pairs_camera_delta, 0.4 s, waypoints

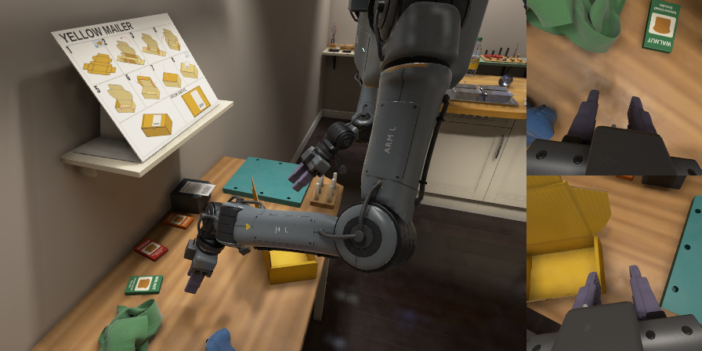R 104 24 1098, -65 70 28, -20 -52 83, 40. L -176 261 838, -40 80 45, -5 -51 86, 40. Base. Camera 1569, 0 -86 -51

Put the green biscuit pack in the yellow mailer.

R: position x=+0 y=+0 z=+0 | L: position x=+1 y=+0 z=+0 | base forward=+15 left=-17 turn_left=+0.5
